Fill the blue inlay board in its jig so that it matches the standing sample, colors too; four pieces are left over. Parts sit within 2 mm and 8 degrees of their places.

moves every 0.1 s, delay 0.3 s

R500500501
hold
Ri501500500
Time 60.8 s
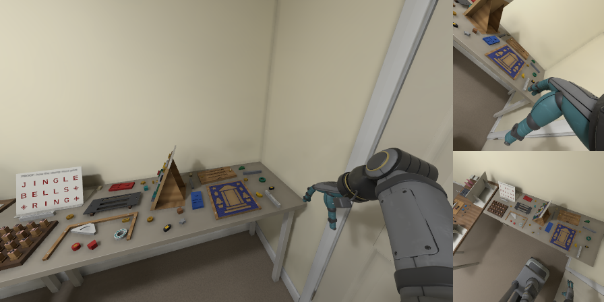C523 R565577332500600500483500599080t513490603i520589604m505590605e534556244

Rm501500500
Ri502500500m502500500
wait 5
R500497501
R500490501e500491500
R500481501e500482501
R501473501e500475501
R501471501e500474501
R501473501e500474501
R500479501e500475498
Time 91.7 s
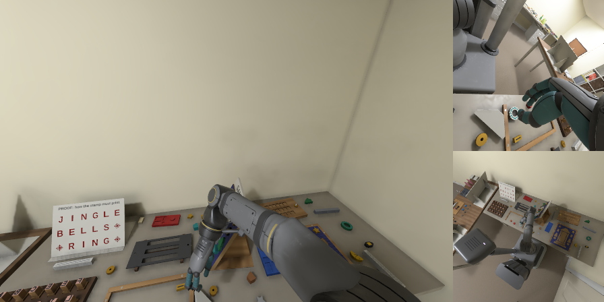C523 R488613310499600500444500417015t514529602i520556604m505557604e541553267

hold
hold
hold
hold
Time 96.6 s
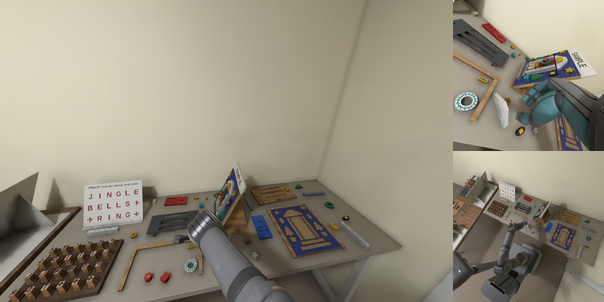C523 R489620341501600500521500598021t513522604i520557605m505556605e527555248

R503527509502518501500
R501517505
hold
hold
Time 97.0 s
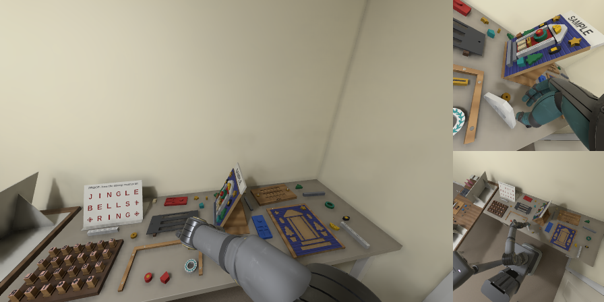C523 R491633345500600499555501584021t513522604i520557605m505556605e528553268

hold
hold
hold
R502500500
hold
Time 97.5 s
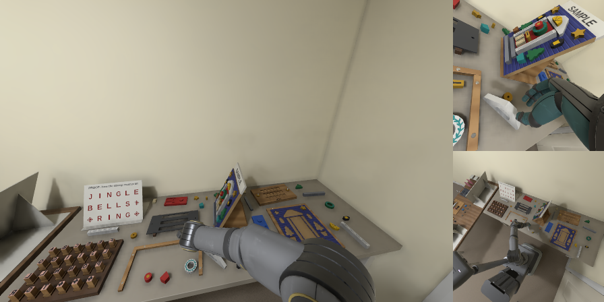C523 R491637346500600500559500581021t513522604i520557605m505556605e531554278

hold
hold
R496509504
R491519506
R491524506
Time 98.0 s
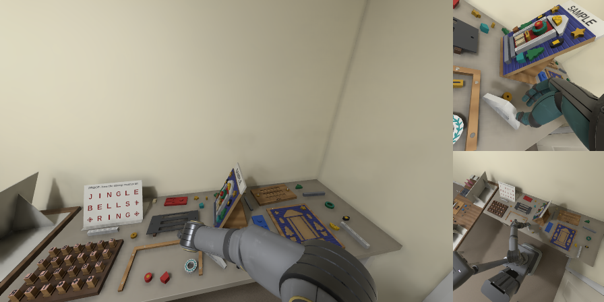C523 R492637346500600500559500580021t513522604i520557605m505556605e531554277

R494521503t500503500i500498500m500498500
R499513501t500505500i500496500m500495500
R500507501t500505500
R501503501t500505500i500496500m500495500
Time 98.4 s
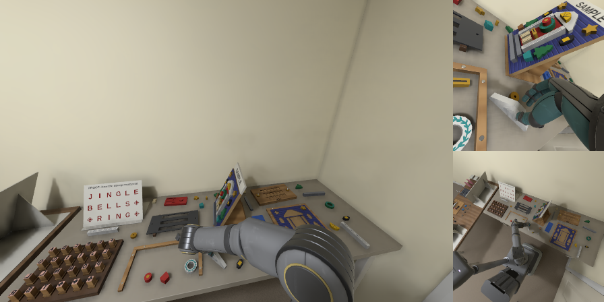C523 R489643347500600500559500580021t513523604i520556605m505556605e532557287

Rt500504500i500496500m500495500
Rt500502500i500496500m500495500
Rt500499500i500496500m500501500
Rt500506499i500499500m500498499
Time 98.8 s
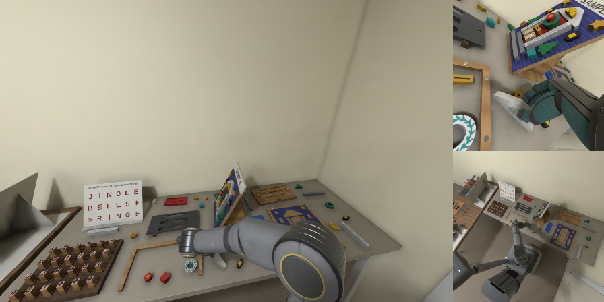C523 R489645348500600500559500581011t513528605i520552605m505551605e532558289

Rt501514495i499497498m499495497
Rt502521492i499493497m499491496
R500499500t502521491i498491496m499490495
R500492500t502519492m500489495
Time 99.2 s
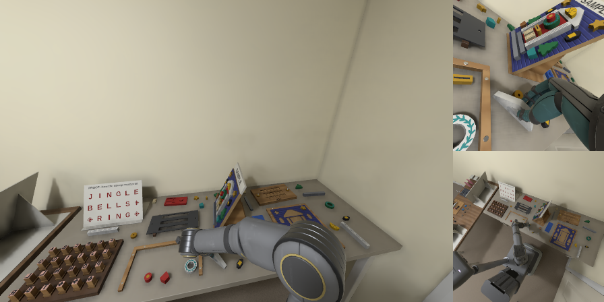C523 R489645348500600500559500581009t513528605i520551605m505550605e532558289

R500485500
R501477501i499490497
R504472501499499501500t501518493
R515466502497494501500
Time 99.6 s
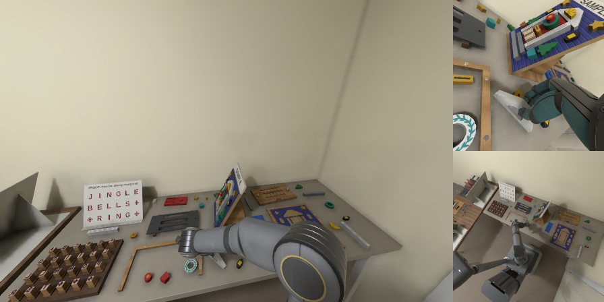C523 R489644347500600500559500581007t513530604i519551605m506550605e532557288

R529461503495487502500
R540466505494481503500
R546477507492477505500
R548489508489476505500
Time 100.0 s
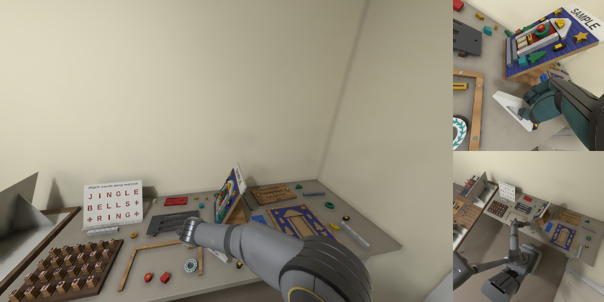C523 R493633348499600497554503584007t513530604i520550605m507550605e529553272

R550497509487475505500
R550500508484475504500
R550501508482475503500
R550501508480475502500
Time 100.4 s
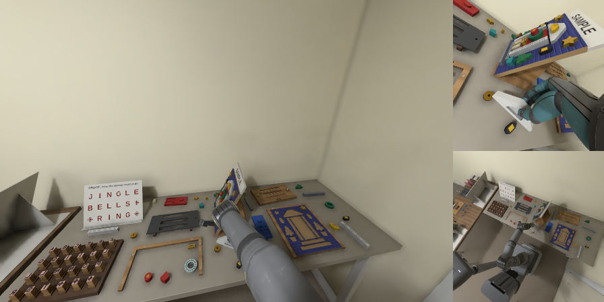C523 R509627350495599485529516594007t513530604i520550605m507550605e526554259

R550502508478475501500
R549502508477478500500
R549502508476483498500
R549502508475490497500
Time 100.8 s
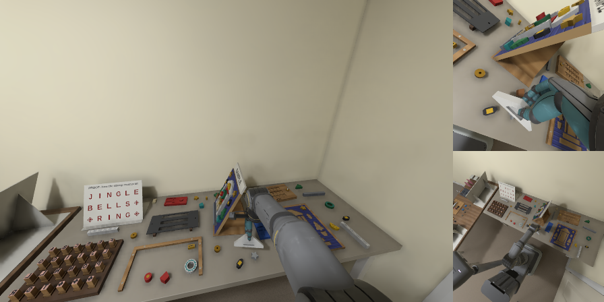C523 R524627352499594465504535594007t513530604i520550605m507550605e531553266

R550503508474495496500
R540518507479498496500
R523542504
R508553501495500499500t503519492
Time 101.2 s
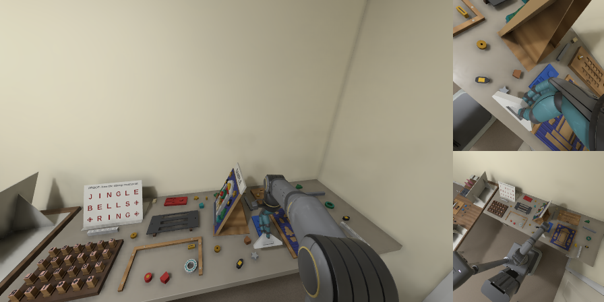C523 R543627354510577437488564576007t513530604i520550605m507550605e541557287

R501548500
R499532500
R499519500
R499510500
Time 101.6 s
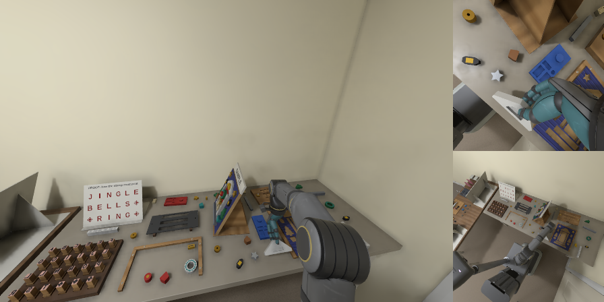C523 R549641354511569429489572568007t513530604i520550605m507550605e546563297

R500505500
hold
R500501500
hold
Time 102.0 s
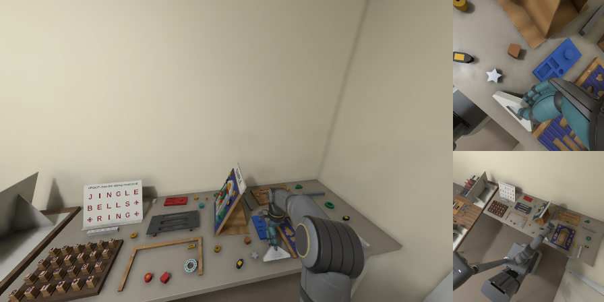C523 R549647354511569429489572568007t514530604i520550605m507550605e546564299

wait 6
Rt501513496i498493498m499492497
Rt500504499i500498499m499498499
Rt500499500i500501500m500501500
Rt500499500i500502500m500502500
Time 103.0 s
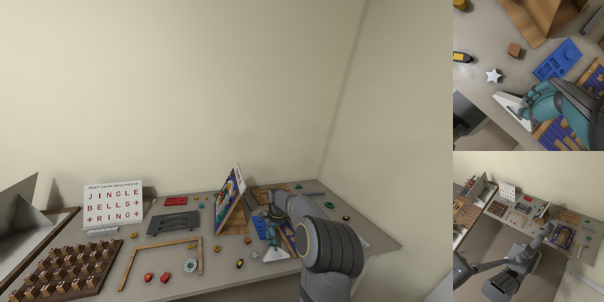C523 R549647354511570429489572569008t514530604i520550605m507550605e546564299

Rt500499500i500502500m500502500
Rt500498500i500502500m500502500
Rt500496500i500504500m500504500
Ri500503500
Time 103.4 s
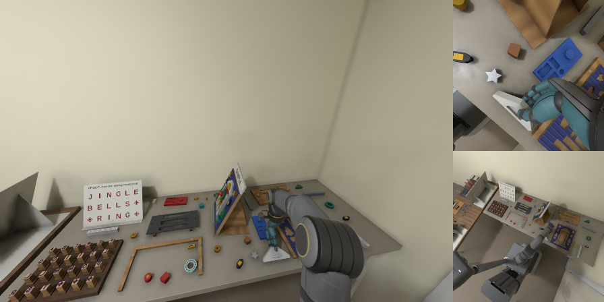C523 R549647354511570429489572569012t513527605i520552605m506552606e546564299

hold
hold
hold
hold
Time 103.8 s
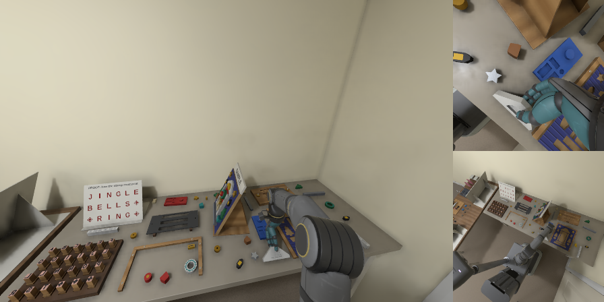C523 R549647354511569429489572569019t513524605i520556605m507556606e546564299

R500498501
R499494504
R499488507
R498483510
R499478510502500500500m499500500
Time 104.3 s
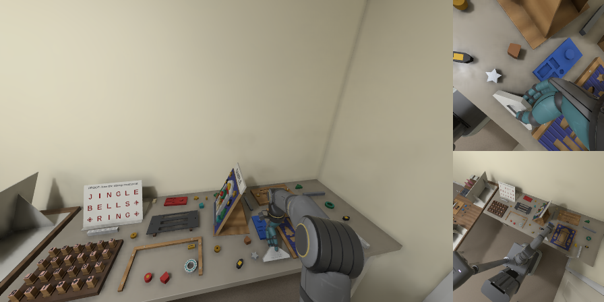C523 R549646354511569429489572569020t513524605i521556605m507556606e546564299

R500474504510500501500
R503470497519500503500t500499500
R505468490526500504500
R505468488530500505500
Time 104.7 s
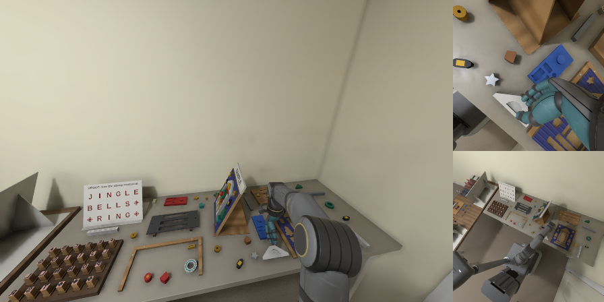C523 R548640357511572431488570571020t513524605i521556605m506556606e545563297

R505472487531500506500
R506478487532500506500
R506484488530500505500
R505490489527500504500
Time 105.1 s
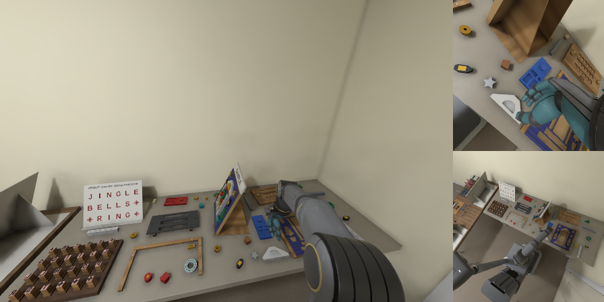C523 R550630355506591459485541590020t513523605i521556605m506556606e539554277

R504494491521500503500
R504497494516500503500
R503498497509500502500
hold
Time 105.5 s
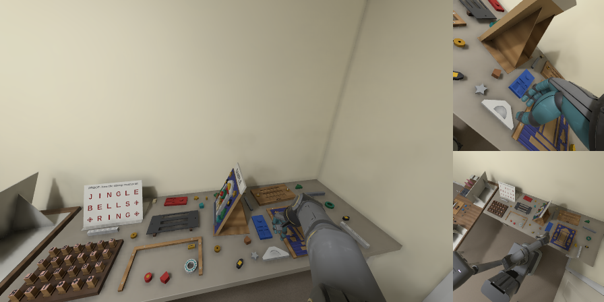C523 R551626352501600492484508598020t513523605i521556605m506556606e530553261

hold
hold
R499510501
R499521502t500498500i499502500m500502500
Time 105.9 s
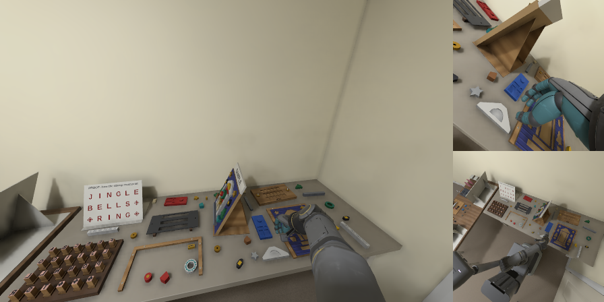C523 R552625351500600500484500599020t513523605i521556605m506556606e529553258

R499531504t500492500i499508500m500508500
R499535505t500487500i500513500m500513500
R499533505500501500500t500486500i500514500m500514500
R499529503
R500518502
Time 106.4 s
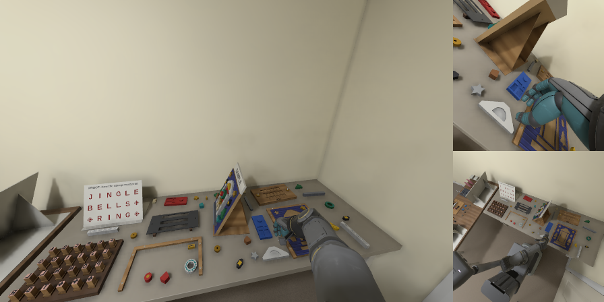C523 R552631352500600500484500599025t513521605i520558605m506558606e531553261

R500509501
hold
hold
hold
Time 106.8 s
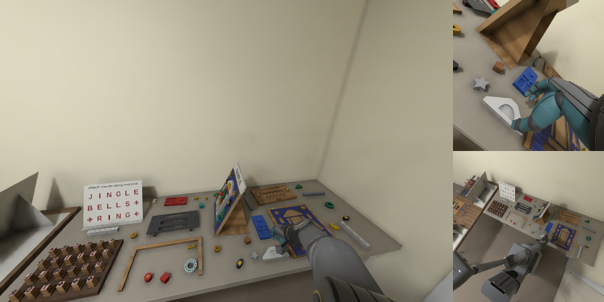C523 R551641353500600500484500599051t513508605i520571605m506572606e534553266

R496507500
R492515500
R492521500
R496521500
R499518500
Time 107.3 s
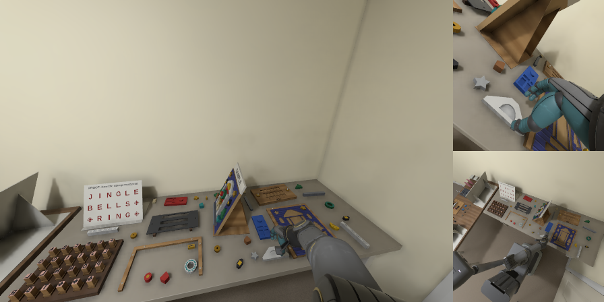C523 R551643353500600500484500599052t513507605i520572605m506572606e535553267

R500514500t500503500i500498500m500497500
R500509500t500505500i500495500m500495500
Rt500505500m500495500
Rt500504500i500495500m500494500
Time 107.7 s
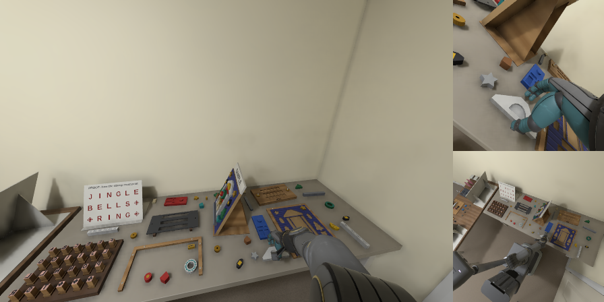C523 R549649353500600500484500599053t513507605i520572605m506572606e536553270

Rt500504500i500495500m500495500
R500500501t499500500i500499500m500499500
Rt500507499i500498500m500497499
Rt501515498i500495499m500494498
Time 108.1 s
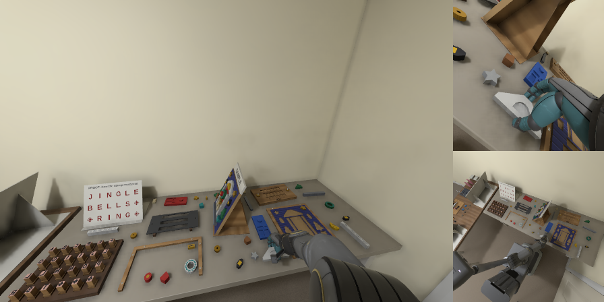C523 R549651353500600500484500599042t513511605i520567605m506566606e537553271

Rt502520496i499491498m499491497
hold
R500498500t501520496i499490498m499489497
R500487500
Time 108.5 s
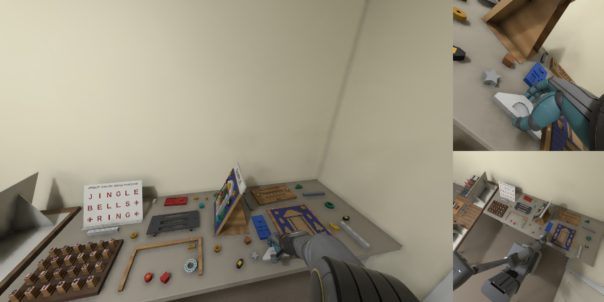C523 R549651353500600500484500599040t513513605i520565605m506565605e537553272

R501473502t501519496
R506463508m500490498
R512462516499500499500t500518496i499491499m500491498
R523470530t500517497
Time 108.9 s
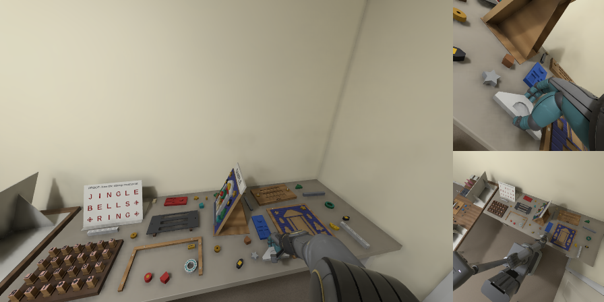C523 R549650353500600500484500599039t513514604i520565605m505565605e536553271

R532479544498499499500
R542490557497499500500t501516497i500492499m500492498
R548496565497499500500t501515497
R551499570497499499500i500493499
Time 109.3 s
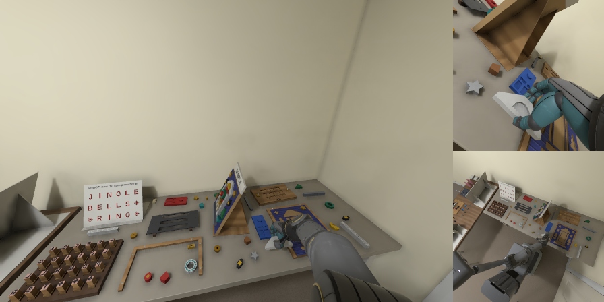C523 R552638358500600499484501599039t513513604i520565605m505565605e535553269

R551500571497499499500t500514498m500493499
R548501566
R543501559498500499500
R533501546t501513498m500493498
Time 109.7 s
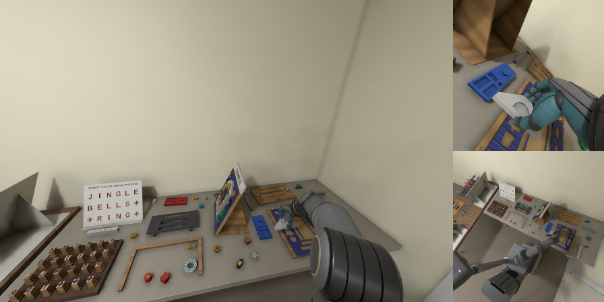C523 R570635381501600494483506598039t513513604i520565605m505565605e549562294

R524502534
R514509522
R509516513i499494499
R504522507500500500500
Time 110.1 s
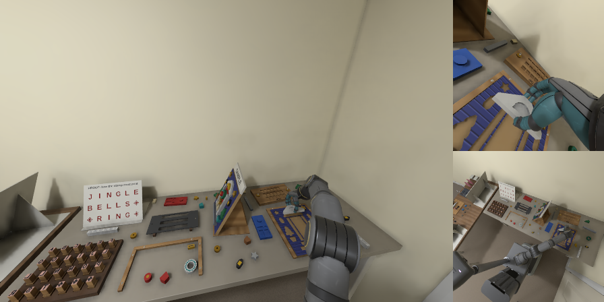C523 R584635400501600491483509598039t512513604i520564605m505565606e557578310

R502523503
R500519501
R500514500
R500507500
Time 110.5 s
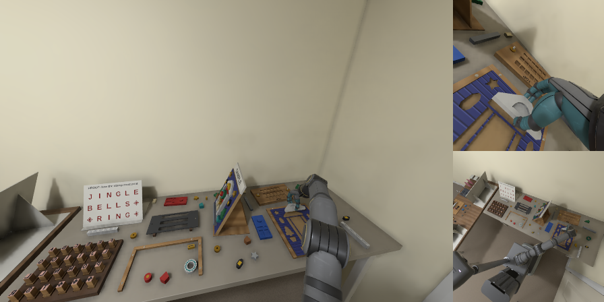C523 R587640405501600491483509598039t513513604i520564605m505565605e559584314

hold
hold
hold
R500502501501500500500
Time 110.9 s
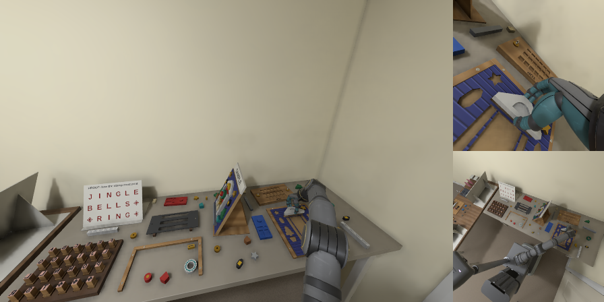C523 R587646405501600491483509598038t513513604i520564605m505564605e560585314

R500504501502500500500
R500506501
R500505500
R500504501
R500502502t502511499i500496500m500494499
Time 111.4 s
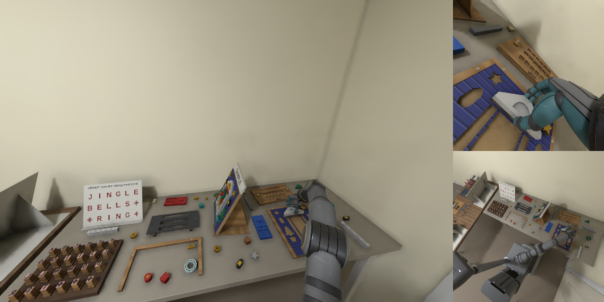C523 R587647405501600492483508598038t513514604i520564605m505564605e560585314

R500501502503500500500
R500501500506500501500m500495499
R500502498507500501500t501511499m500496499
R500502497506500501500t500510499i499497500
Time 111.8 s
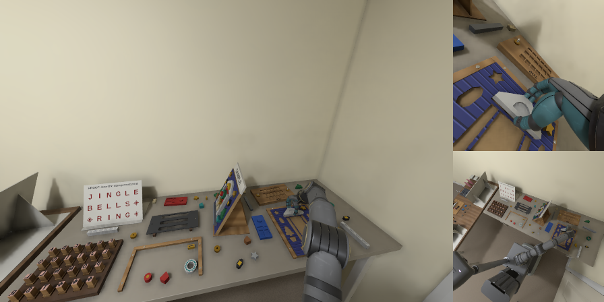C523 R587648406501600493483507598038t513513605i520564605m505564605e560585314

R500501498504500501500
hold
Rt501511498i500495499
R500500500t501512498i500494499m500494499
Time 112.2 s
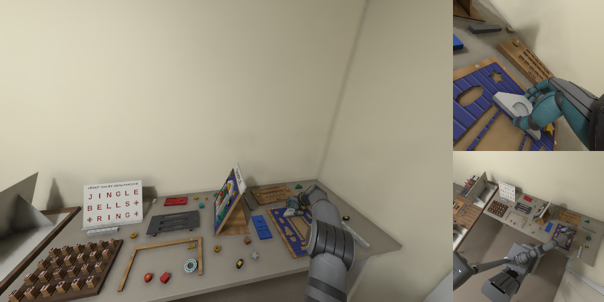C523 R587649405500600500482500598039t513513605i520564606m506565605e562582311

hold
Rt501514498i499493499m500493499
hold
Rt501511498i499495499m500495498
Rt500504500i500498500m500498500
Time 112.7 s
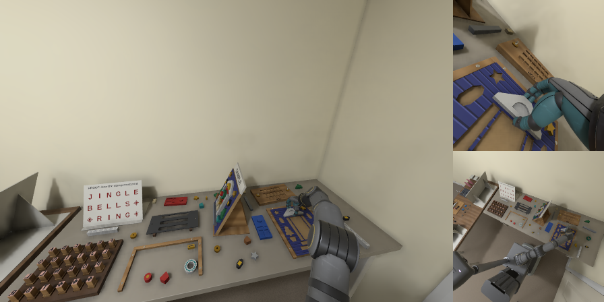C523 R587649405500600502482498598039t513513605i520565605m506565606e562582311

Rt500499500i500501500m500501500
Rt500499500i500501500m500501500
Rt500498500i500502500m500502500
Rt500498500i500503500m500503500
Rt500495500i500505500m500505500
Rt500497500
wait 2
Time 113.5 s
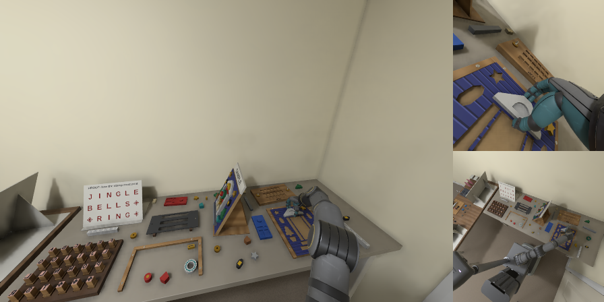C523 R587649405500600502482498598047t513509605i520569605m506569606e562582311

hold
Rm499500500
R500497500
R500486500
R499473499t500503500i500498500m500497500
R494464495500502500500t500508500i500492500m500495500
R487464489500505500500t500510500i500490500m500495500
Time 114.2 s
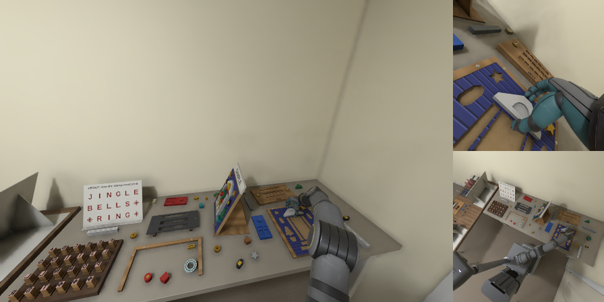C523 R587649405499600501482498598051t513507605i520571605m505571606e562582311

R476474479500509500500t500504500i500495500m500494500
R464487469500513500500t500504500i500496500m500494500
R453496459499516500500t500501499m500498499
R446499451499518500500t500508498i500494499m500497498
